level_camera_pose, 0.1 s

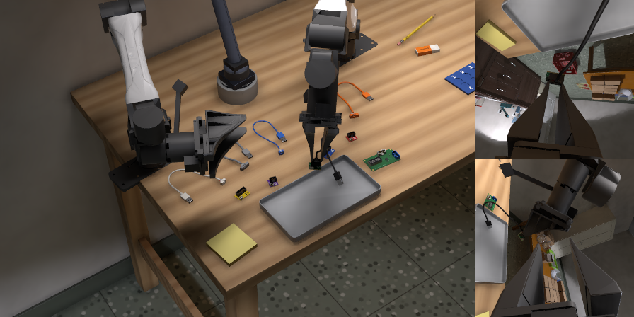R -49 1050 1135, 100 2 6, 3 -97 -24, 41. L 101 1143 1133, -10 79 -60, 100 7 -7, 16. Camera 1292, -4 71 70, 100 5 0
R488762534600502506503403476041 L525786533490579440600507493016

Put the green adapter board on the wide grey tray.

L518794532490581443599503487012
